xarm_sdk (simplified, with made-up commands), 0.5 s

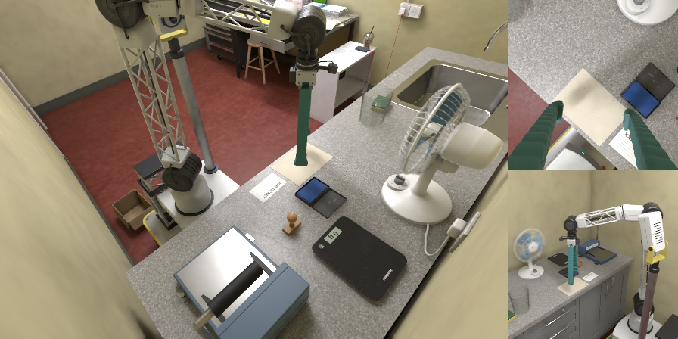R 507 319 96, 0 -1 -100, 59 -81 1, 149. Camera 996 -294 781, -56 42 -72, 68 73 -9
arm.set_servo_cartesian([507.0, 318.6, 95.6, 179.6, 0.5, 36.2])
arm.set_gripper_position(668)

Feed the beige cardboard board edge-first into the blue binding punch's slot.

arm.set_servo_cartesian([504.3, 324.9, 63.0, 180.0, -0.1, 38.1])
